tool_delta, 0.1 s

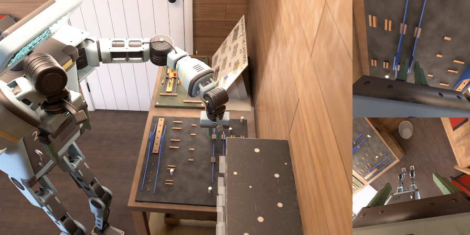R -290 634 571, 0 100 0, -47 0 -88, 110. L 107 1046 941, 0 100 0, -99 0 11, 16. Base. Camera 1124, -3 70 71, 100 5 0

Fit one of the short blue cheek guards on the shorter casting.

R500500500 L499500503500500500500 B500500500
